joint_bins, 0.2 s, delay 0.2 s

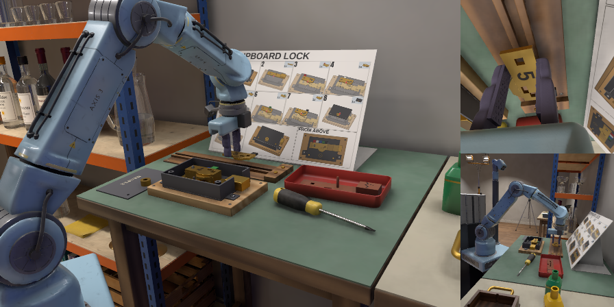R joints -18 33 9 89 -24 69 71, 558 227 49, 0 0 -100, 88 48 1, 29. Torso joints 385. Base. Camera 124 -684 375, 40 86 -32, 90 -44 -7

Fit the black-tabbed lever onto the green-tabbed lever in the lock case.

132 104 128 165 137 111 130 2 128 128 128 128
